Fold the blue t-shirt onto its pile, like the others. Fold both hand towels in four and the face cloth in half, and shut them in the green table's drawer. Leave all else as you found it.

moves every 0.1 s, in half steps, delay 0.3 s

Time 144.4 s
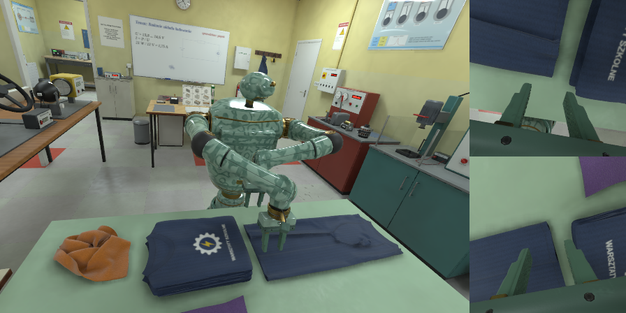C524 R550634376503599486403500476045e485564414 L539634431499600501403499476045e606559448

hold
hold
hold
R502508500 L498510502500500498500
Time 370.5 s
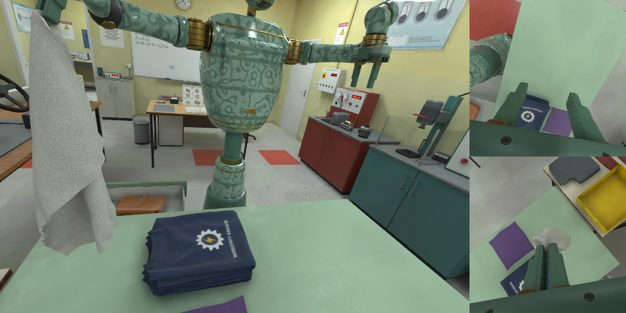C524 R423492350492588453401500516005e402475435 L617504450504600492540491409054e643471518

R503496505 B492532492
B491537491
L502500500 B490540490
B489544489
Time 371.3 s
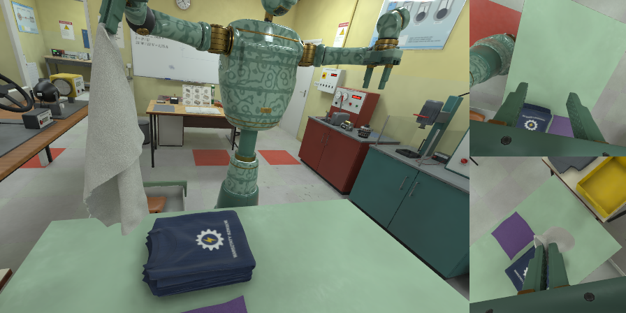C524 R438492372490588454402500521005e419475456 L637504462503600492536491407054e664471528

B488548488
B488546488
B489544489
B489541490
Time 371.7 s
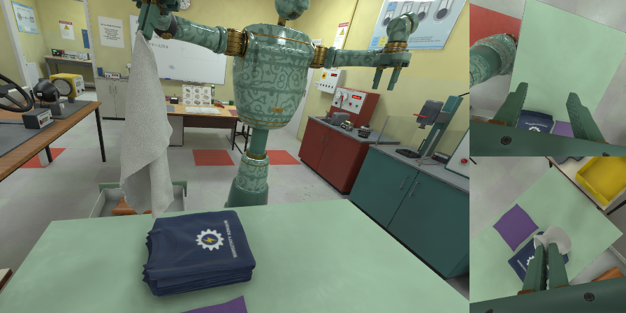C524 R450492388489588454403500524005e434475473 L652504471503600492532491406054e681471535

B490537491
B492532492
B493527493
B494522495
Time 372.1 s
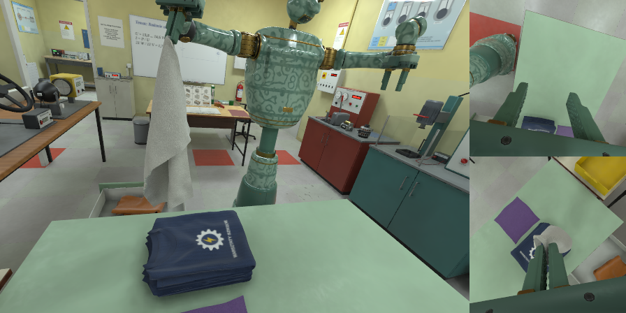C524 R461492402487588455404500527005e447475487 L665504478503600491529491405054e697471542

B496516496
B498509498
hold
hold
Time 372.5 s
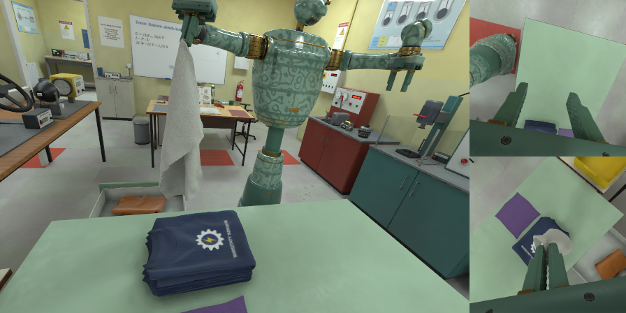C524 R468492410486588455404500529005e457475497 L673504483502600491527491404054e708471546

hold
hold
hold
hold
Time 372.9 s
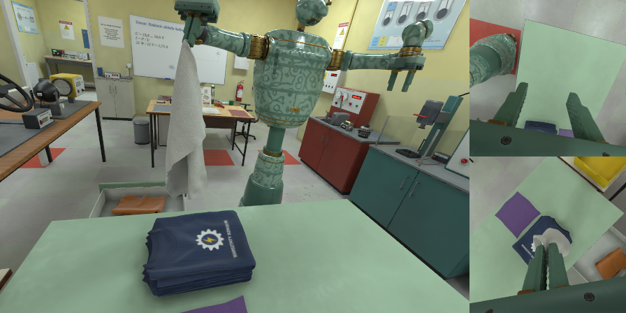C524 R468492410486588455404500529005e458475498 L674504482502600491527491404054e709471546

R517494509 L506502503500500502500
R536490516502500498500 L508506503499500504503
R560486529505498497500 L515510505499502508500
R579480536507498495500 L521514506500502510500
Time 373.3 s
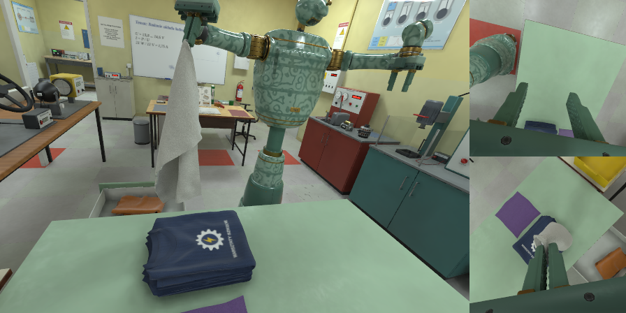C524 R469492411486588455404500529005e458475498 L674504483502600491527491404054e709471546

R587478539507498495500 L523516506500502510500
R589478540507498493500 L521516506498502510500
R585480539507498493500 L519518505498502510500
R585480537507496495500e517474485 L517520505500502510503
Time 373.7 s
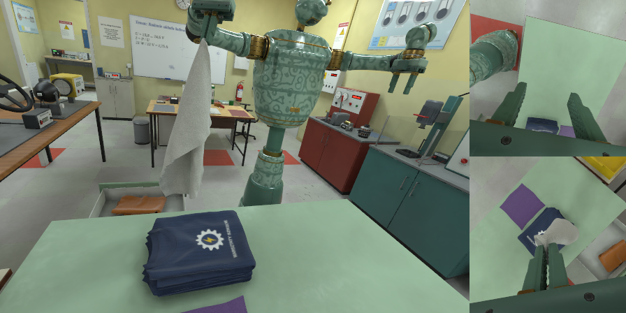C524 R482488417489590458404501528005e459474497 L677507483497600491527493404057e710473549

R587480537505496495500e519470483 L517520505500502510500
R589478540507498495500e521466483 L519522505498502512500
R587480539507498493500e526466480 L517522505498500512500
R587478537507498493500e530470477 L515524505498500510500
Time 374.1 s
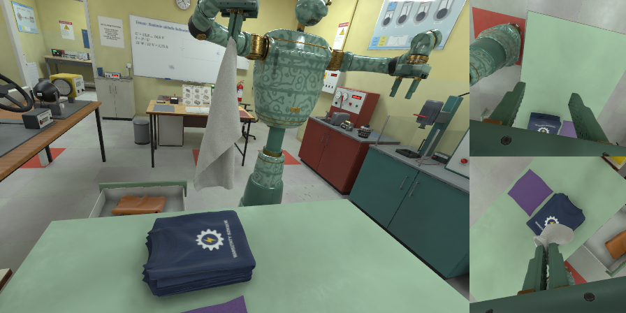C524 R500485424493592461404504526005e462470493 L681511484489599491526494403060e712477554

R587480537507498493500e535474474 L514524502498502510500
R585480537507496495500e537468476 L514526502498502510503
R585482537507496495500e541468477 L514526502500502510500
R587480537505498495500 L513526504500502510504
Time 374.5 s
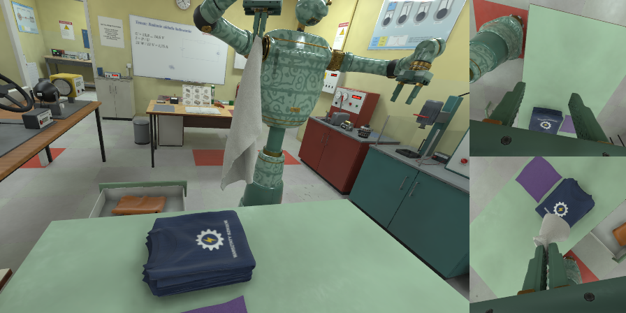C524 R518480432497594465404507526005e467463489 L685516485481598490525495403060e713480558

R587480537505498493500 L511528504498502510500
R587480535507498493500 L510528502498502510500
R585482537507498493500 L508528501500502510500
R585482535507496495500 L506528501498502512500
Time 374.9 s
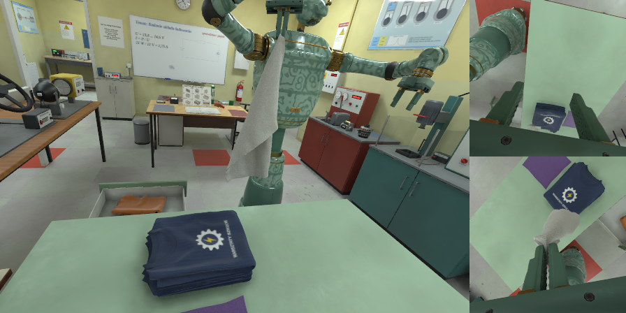C524 R537477440501595469403509524005e476457484 L687522485473596490524497403064e714483560

R587482535505496495500e562474480 L506528501498502512500
R587482537505498497500 L506530503498500514503
R585480537504500499500 L504530503495500515500
R585482535504500499500 L502532500493500517500
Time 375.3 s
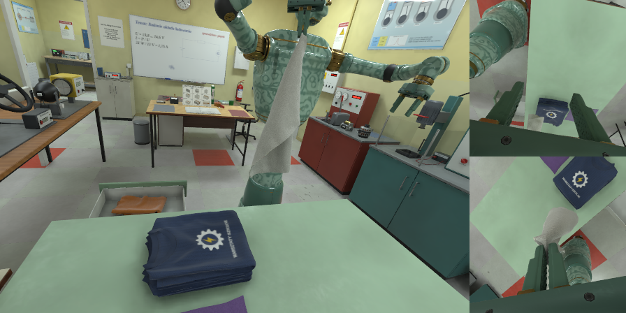C524 R555473447505596474403511523005e488453478 L689528485465593490523498403064e714485562

R585482535 L502534498493502517500
R584482533502500500500 L502536498495502517500
R584482533504500501500 L502536498495500517500
R585484535 L500538498493500519500
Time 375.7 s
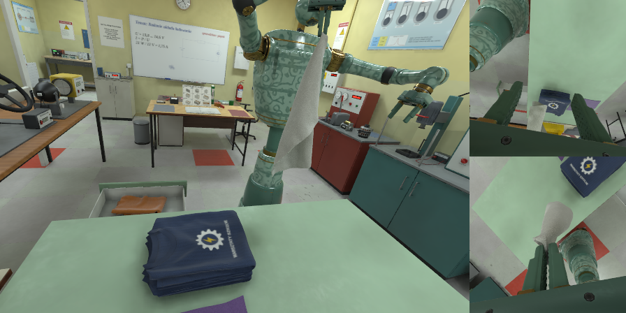C524 R573469454506597477403511523005e504447475 L690535485455588487522497403067e714489565

R585484535502498498500 L500540498493500519500
R586482533502498500500 L500542498493500517500
R586482533504500501500 L500544498493502517500
R586484533 L498544498493502517500
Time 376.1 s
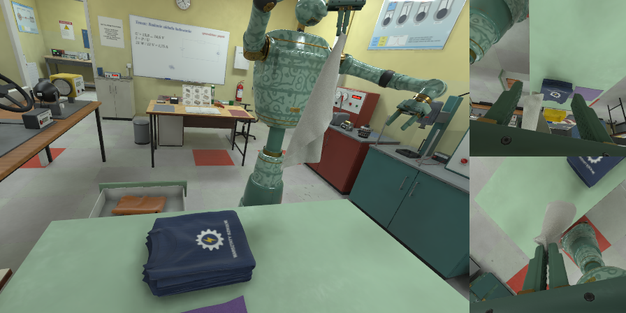C524 R592466461505598479403510523005e521442475 L690543485443581484522496403067e713493565

R586484533502500498500 L499544496495500517500
R582484530502500498500e585492537 L498544498495500517500
R567486526502500500500e571496537 L498536498495500515500
R548490518 L496526497496500510500
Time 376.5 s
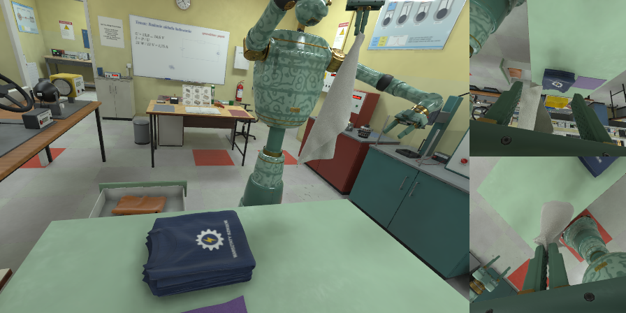C524 R610462468504598481403509524005e540437480 L690552484433572481522494403067e712498564

R523494508 L496512499497500504500
R506498503
R496498499500500498500 L498498500500500500500
hold
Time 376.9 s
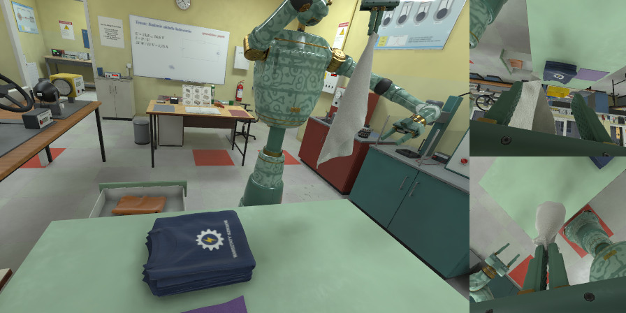C524 R623460472504598483403508524005e555436488 L690559483426564479522494403067e710503561

hold
hold
hold
hold
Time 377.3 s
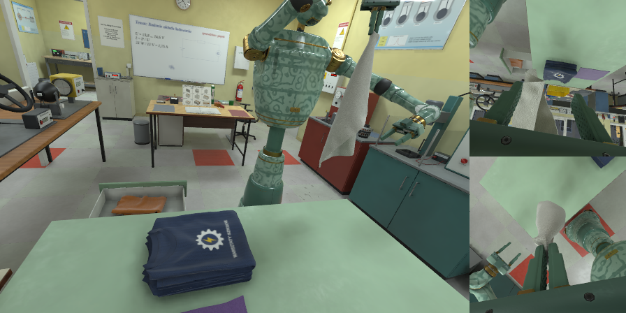C524 R623460472504598483403508524005e556436489 L690559483426564479522493403067e709504561

hold
L500500502
hold
hold
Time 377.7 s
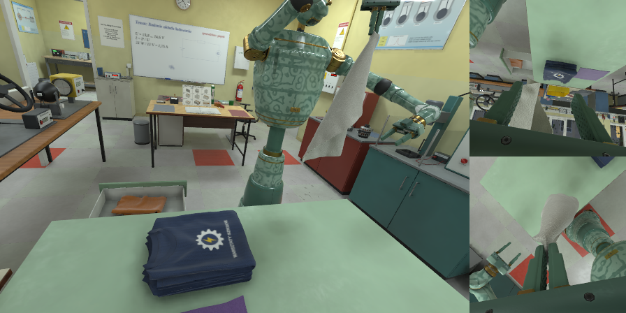C524 R623460472504598483403508524005e556436488 L690559483426564479522493403067e709504561

hold
hold
hold
hold
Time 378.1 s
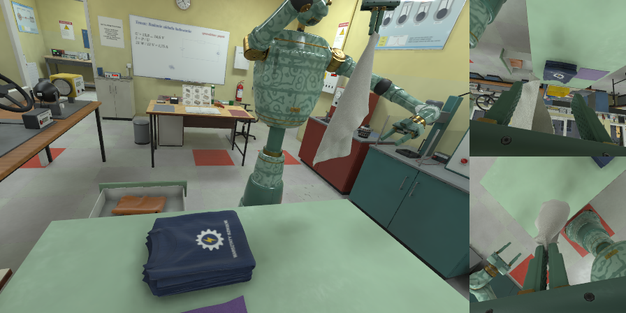C524 R623460472504598483403508524005e556436488 L690560483426564479522493403067e709504561

hold
hold
hold
hold
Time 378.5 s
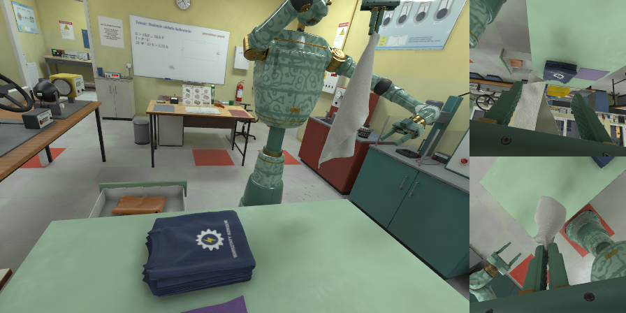C524 R623460472504598483403508524005e556436488 L690560483426564479522493403067e709504561

hold
hold
hold
hold
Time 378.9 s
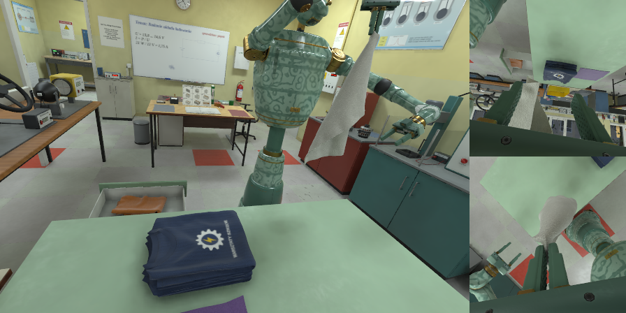C524 R623460472504598483403508524005e556436488 L690560483426564479522493403067e709504561

hold
hold
hold
hold
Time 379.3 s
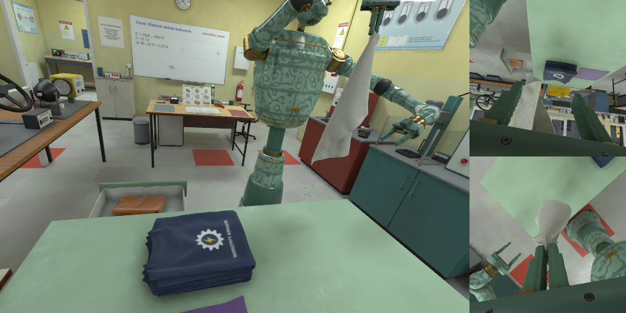C524 R623460472504598483403508524005e556436488 L690560483426564479522493403067e709504561

hold
hold
hold
hold
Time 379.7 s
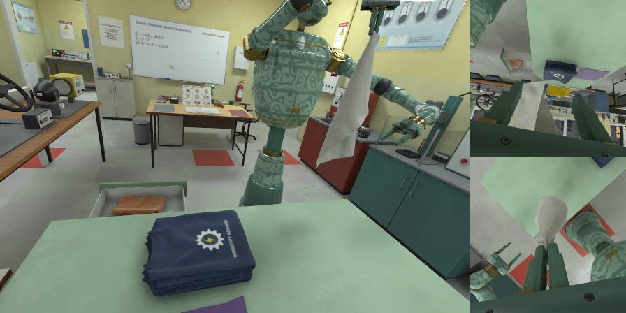C524 R623460472504598483403508524005e556436488 L690560483426564479522493403067e709504561

hold
hold
hold
hold
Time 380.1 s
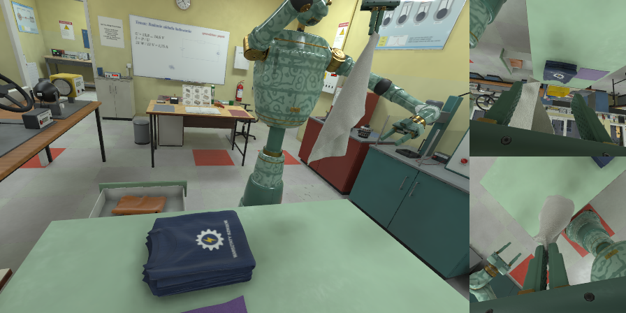C524 R623460472504598483403508524005e556436488 L690560483426564479522493403067e709504561

hold
hold
hold
hold
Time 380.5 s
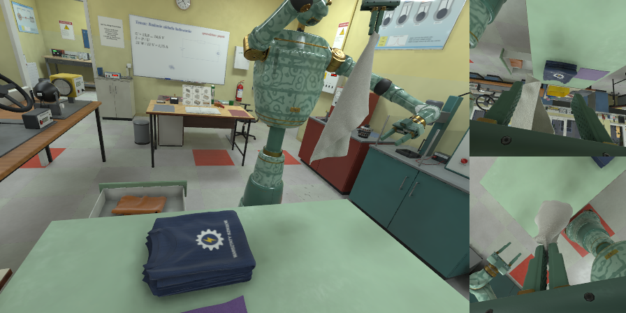C524 R623460472504598483403508524005e556436488 L690560483426564479522493403067e709504561

hold
hold
hold
hold
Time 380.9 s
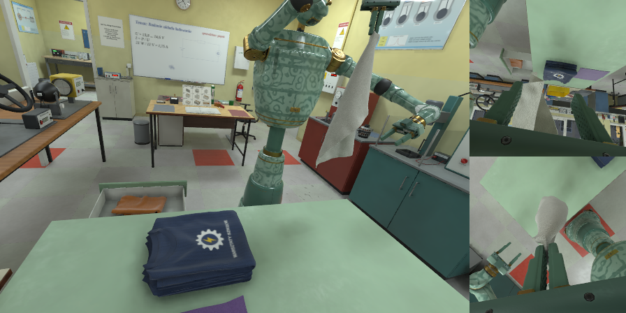C524 R623460472504598483403508524005e556436488 L690560483426564479522493403067e709504561

hold
hold
hold
hold
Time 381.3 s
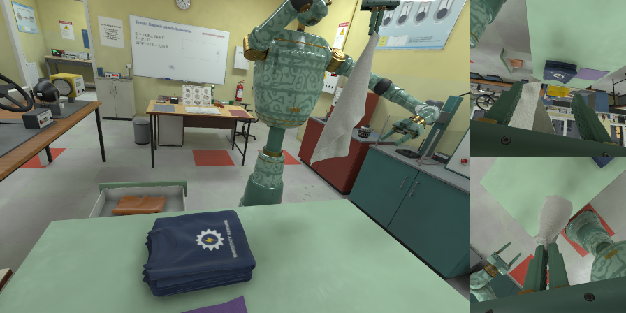C524 R623460472504598483403508524005e556436488 L690560483426564479522493403067e709504561

hold
hold
hold
hold
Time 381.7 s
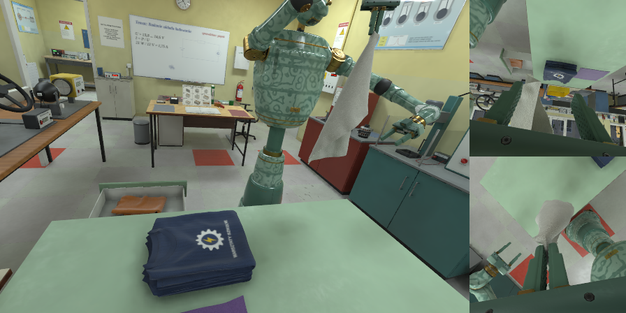C524 R623460472504598483403508524005e556436488 L690560483426564479522493403067e709504561

hold
hold
hold
hold
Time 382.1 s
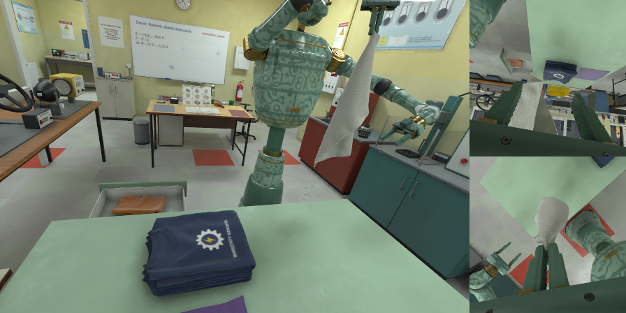C524 R623460472504598483403508524005e556436488 L690560483426564479522493403067e709504561

hold
hold
hold
hold
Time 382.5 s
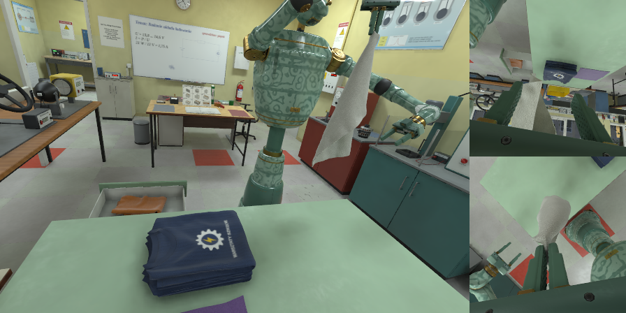C524 R623460472504598483403508524005e556436488 L690560483426564479522493403067e709504561

hold
hold
hold
hold
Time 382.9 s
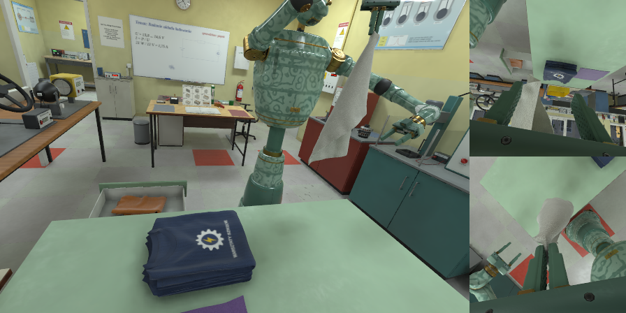C524 R623460472504598483403508524005e556436488 L690560483426564479522493403067e709504561

hold
hold
hold
hold
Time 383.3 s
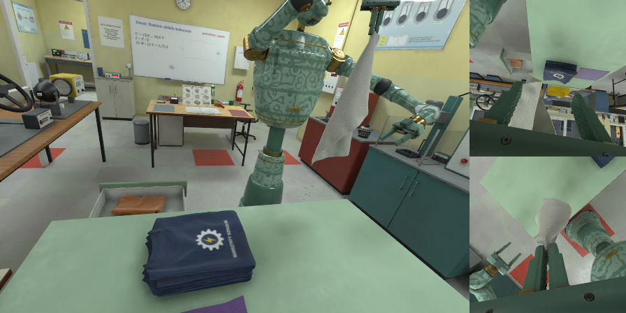C524 R623460472504598483403508524005e556436488 L690560483426564479522493403067e709504561

hold
hold
hold
hold
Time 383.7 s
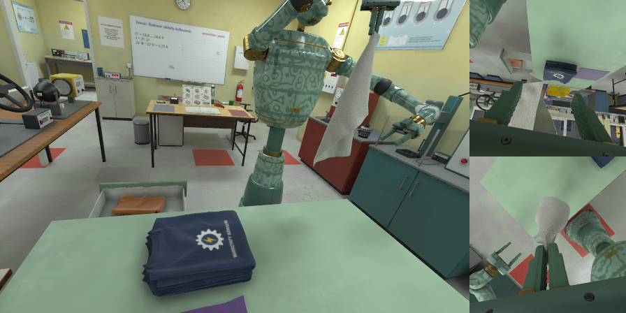C524 R623460472504598483403508524005e556436488 L690560483426564479522493403067e709504561

hold
hold
hold
hold
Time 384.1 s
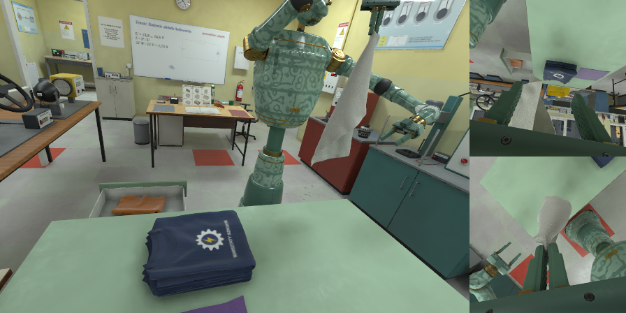C524 R623460472504598483403508524005e556436488 L690560483426564479522493403067e709504561

hold
hold
hold
hold
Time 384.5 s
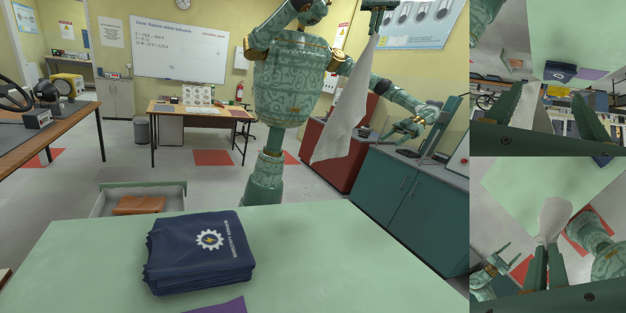C524 R623460472504598483403508524005e556436488 L690560483426564479522493403067e709504561

hold
hold
hold
hold
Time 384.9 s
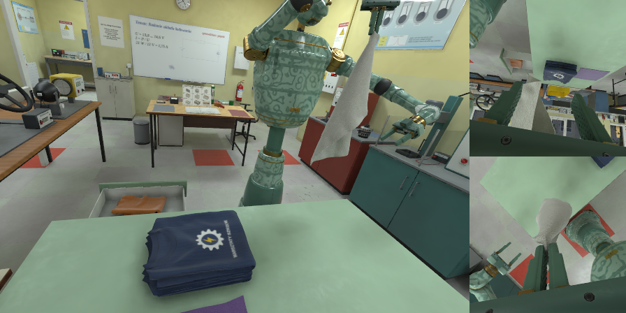C524 R623460472504598483403508524005e556436488 L690560483426564479522493403067e709504561

hold
hold
hold
hold
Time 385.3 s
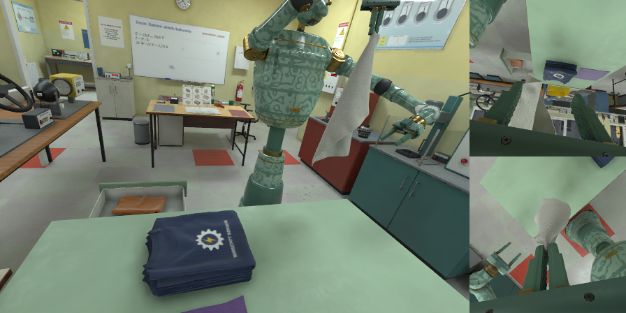C524 R623460472504598483403508524005e556436488 L690560483426564479522493403067e709504561

R498498502500504500500 L498500502500500502500
R495498503500510498500 L496500501499498504497
R493500505501516496500 L494502501499498506500
R493500507501520496500 L493504503499496508500
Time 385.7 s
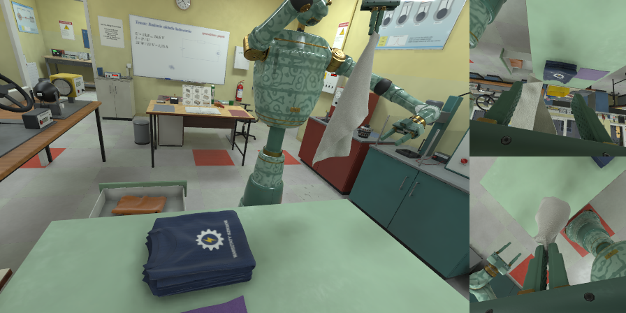C524 R623460472504598483403508524005e556436488 L690560483426564479522493403067e709504561

R493500507501522496500 L491504505501496508500
R493498507503524496500 L491504505501496508500
R491498507503524496500 L491504503498498510500
R491498507501524496500e490494498 L491504503498496510497
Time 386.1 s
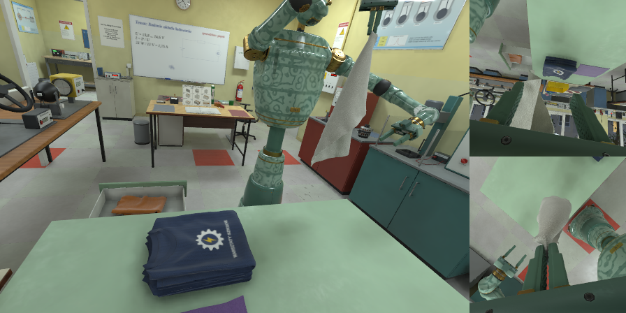C524 R622460473505598483407511536005e555436487 L689560484424560477524494403064e709505562

R491500507501524496500 L489504502499496508500
R491498507501522496500 L489504504499496508500
R493498507501522496500 L489504504499496508500
R493498507503524496500e492492501 L489504504500496510500
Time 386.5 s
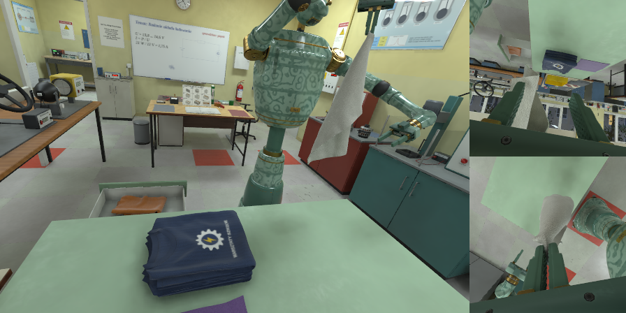C524 R621460474505598483415513552005e553436487 L687562484420555475527495404061e709507562

R493500507503524496500e492492501 L489504502500496510500
R493500505501522496500 L487504502499496508497
R493500507501522496500 L486504502499498508500
R493498507501524496500 L487502502499498508500
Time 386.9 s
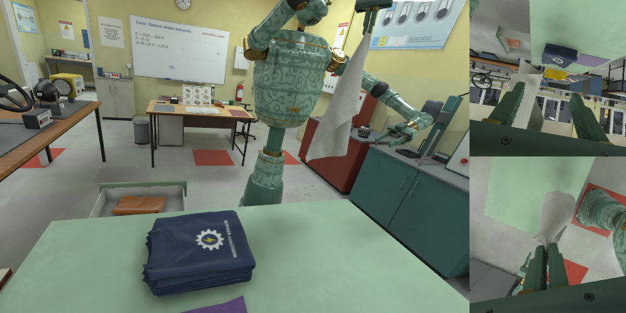C524 R619459475505599483426515566005e551435486 L685562485418550473530497405061e708508564

R493498507503524496500 L487504502499496508500
R493498507503522496500 L487502502498496510500
R493500507501522496500 L485504504498496510500
R493500507501524496500 L486504502499496508497
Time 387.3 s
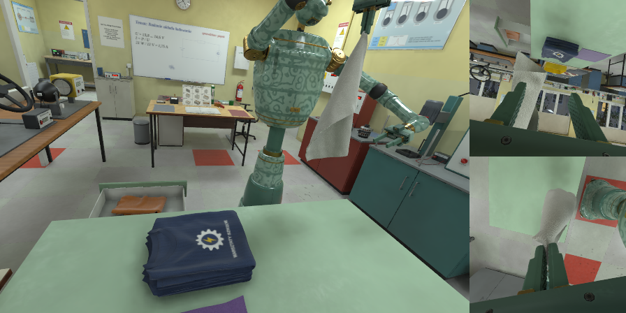C524 R618460477505598483439516577005e550435485 L683563485416545470532498405058e708510564

R493498507501524496500e494494501 L486502502499496508500
R495498505501524496500e493488505 L486502502499496508500
R495498507501522496500 L486502502499498508500
R495498507503522496500 L486504502497498508500
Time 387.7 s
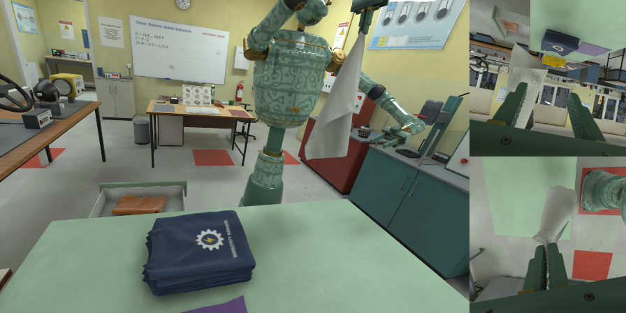C524 R617460478505598483453517587005e549436484 L680564485414539467535499406055e707512566

R495498505503524496500 L486504502497496506500
R495500505501524496500 L484502501497496506500
R495500507501522496500 L484502501497496508500
R493498507501522496500 L482502501497496508500
